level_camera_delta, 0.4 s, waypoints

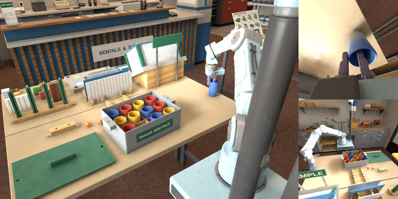R 342 575 1187, 1 100 0, 99 -1 10, 20. Base. Camera 661, -1 50 87, 100 3 0

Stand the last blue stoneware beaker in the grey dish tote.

R500500500500500500480 B500500500
